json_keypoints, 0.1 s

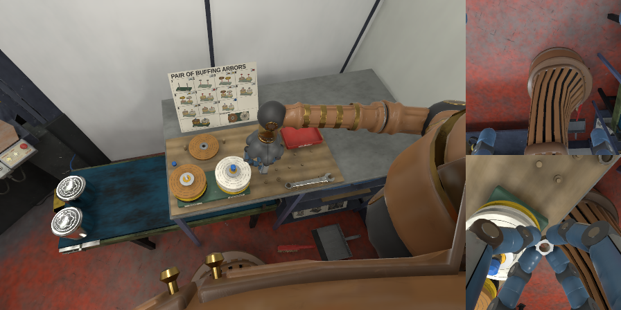R 456 -241 210, -1 1 -100, -97 23 1, 16, tips 0 -17 178, 18 0 178, 0 18 178, -16 0 176. L -32 668 359, 0 0 -100, 82 58 0, 195, tips 0 110 179, 110 0 179, 0 -110 179, -110 0 179. Base. Head -17 60. Camera 98 -18 989, 47 -15 -87, -29 -96 0
{"right": {"points": [457.3, -241.9, 329.8, 473.7, -245.0, 209.7, 439.1, -236.9, 210.0], "thumb": [0.0, -17.2, 177.6], "index": [18.0, 0.1, 178.4], "middle": [-0.3, 17.9, 177.5], "ring": [-15.9, -0.3, 176.2]}, "left": {"points": [-32.3, 668.1, 479.2, 55.6, 730.0, 358.9, -120.5, 605.9, 359.4], "thumb": [0.0, 109.8, 178.8], "index": [109.9, 0.0, 178.8], "middle": [0.0, -109.8, 178.8], "ring": [-109.8, 0.0, 178.8]}, "base": [0.0, 0.0, 0.000], "head": [-0.298, 1.050]}

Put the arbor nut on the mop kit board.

{"right": {"points": [452.7, -264.4, 327.0, 461.0, -270.1, 207.0, 443.4, -259.2, 207.0], "thumb": [0.0, -9.2, 173.0], "index": [4.3, 3.0, 170.7], "middle": [2.8, 5.9, 171.1], "ring": [-6.9, -2.9, 171.2]}, "left": {"points": [-32.3, 667.9, 479.3, 55.5, 729.8, 359.1, -120.6, 605.7, 359.6]}}
